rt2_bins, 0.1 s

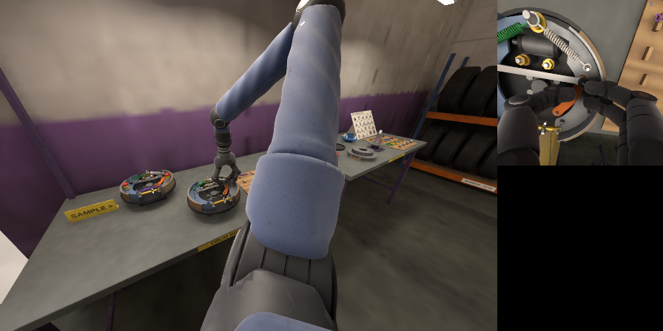R 366 -785 96, 0 0 -100, -63 -78 0, 12, tips 0 -18 159, 15 16 158, -15 16 160. Base. Head -76 27. Camera 74 -97 577, 22 -86 -46, -97 -24 0

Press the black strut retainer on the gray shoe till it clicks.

0 128 128 126 128 128 128 234 128 128 128 128 128 128 128 128 128 128 128 128 128 128
